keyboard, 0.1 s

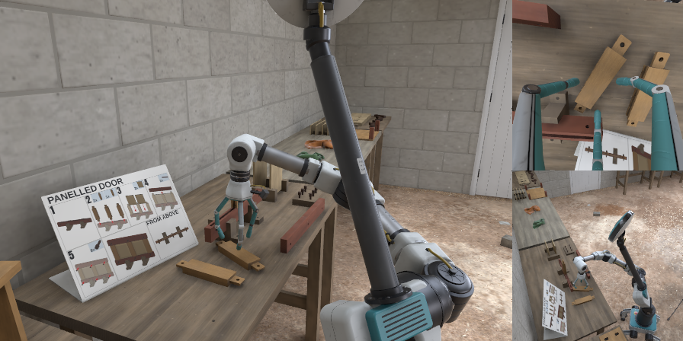R -65 551 1121, -7 100 4, -76 -3 -65, 83, tips 0 -48 199, 42 24 199, -42 24 199. Base. Camera 1439, 0 28 96, 100 0 0

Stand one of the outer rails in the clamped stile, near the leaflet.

> a1 f1 s1
